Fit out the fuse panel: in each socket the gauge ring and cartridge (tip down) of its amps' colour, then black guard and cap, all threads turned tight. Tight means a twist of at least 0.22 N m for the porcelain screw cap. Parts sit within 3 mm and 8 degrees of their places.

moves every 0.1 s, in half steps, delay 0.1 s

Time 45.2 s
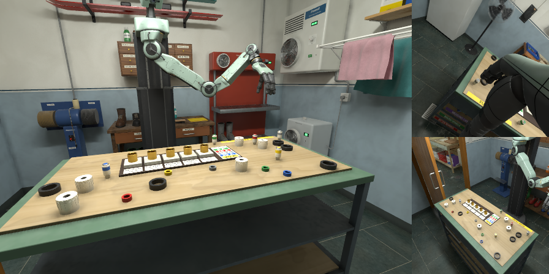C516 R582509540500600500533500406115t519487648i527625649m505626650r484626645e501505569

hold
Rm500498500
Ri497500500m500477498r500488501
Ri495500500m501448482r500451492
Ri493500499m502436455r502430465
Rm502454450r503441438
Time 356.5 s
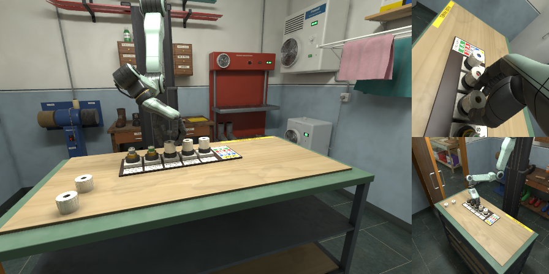C516 R462547423500600500600500498038t519526649i531582650m508583650r487548579e431496504

R497500501500542500500t503530491i498486496m499488495r500500496
R500500500500558500500t503531490i498484495m499486495
R502500501500564500500t503530491i498482495m500485495r500500497
R501498498500564500500m500486495r500500497
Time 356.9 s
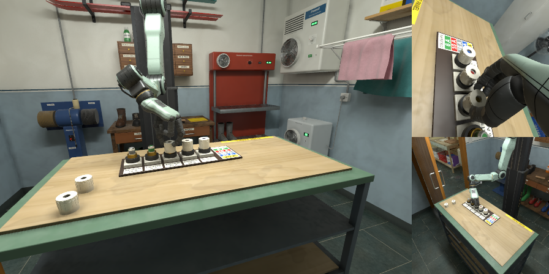C516 R461547423500600501595500469032t519530648i531582650m507582649r487548576e431498513

R501500498499564502500r500500497
R500500500497564501500t504531490i497484495r500501497
R500500500498562499500r500501497
R500500500500558500500
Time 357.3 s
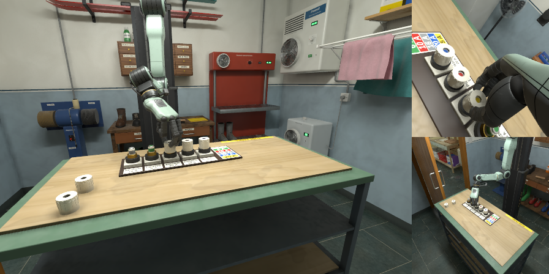C516 R462547423500600501568500427032t518530648i532580650m508581649r487549572e431499526

R501500498499554502500t505531490r500501497
R501500498499554502500
R500498500498554499500
R500500500498552499500r500502499
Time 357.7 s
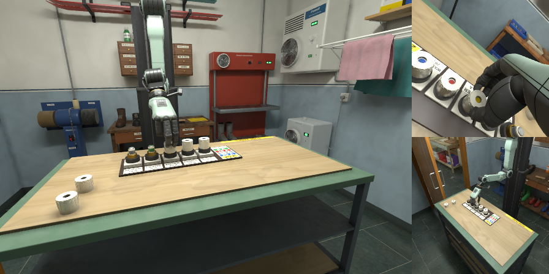C516 R462547423500600501531501405032t518530648i532580650m508581649r487550569e430500533

R501500498500552500500
R501500498500554500500
R501500498500556500500
R499500497500558500500
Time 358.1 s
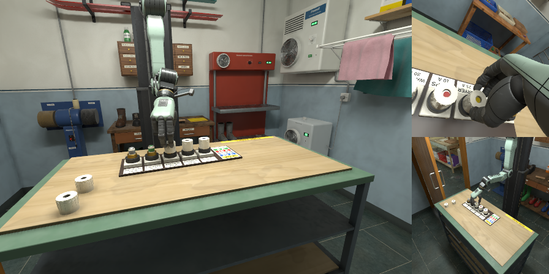C516 R462548423500600500491500400032t518530648i532580650m508581649r486552568e430500534

R499500497502562501500
R499500497502558501500
R499498497500548500500
R498498499500540500500
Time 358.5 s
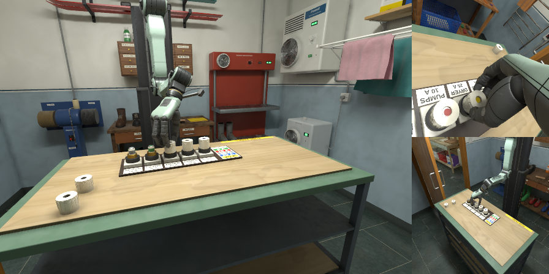C516 R462548423500600500449500414032t518529648i532580650m508581649r486552568e433499527

R498500499502536501500t507532490
R498500499502536501500
R498498499502536501500
R498500499502528501500
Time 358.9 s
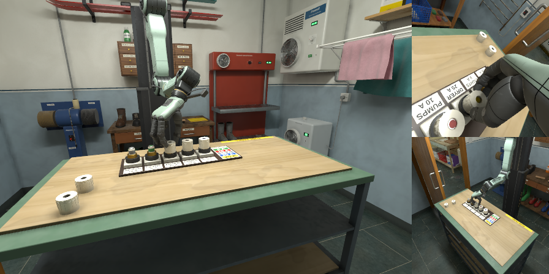C516 R462548423500600499426500432032t517530648i532580649m508581649r486552568e437499521

R498500499502514501500
Rt512532490
hold
hold
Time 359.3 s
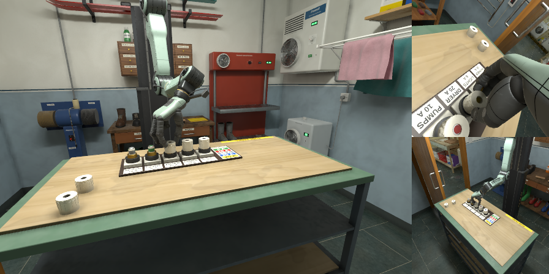C516 R462548423500600499419499442031t515530648i532579649m508581649r486552568e440498518

R497500501501518498500
R497500501501532498500t513532490i496485496
R498500499502536501500
R498498499502534501500
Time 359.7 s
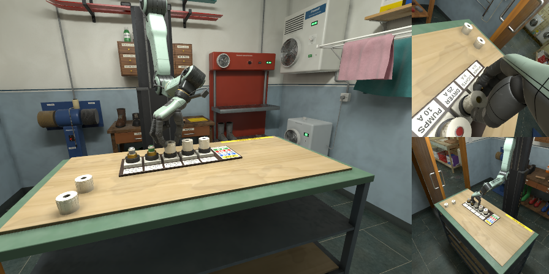C516 R462548423500600499413500451031t515530648i532579649m508581649r486552568e441498515

R497500501503522499500t515532489
hold
Rt518533490
hold
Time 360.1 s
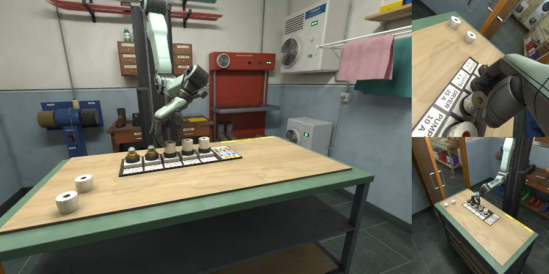C516 R462548422500600499407500464031t513530648i531579650m508582649r486552568e444497511

Rt514525493i498489496m499489496
R498500503502502501500t505509499i499496499m500496499
Rt499500500i500501500m500501500
Rt500499500
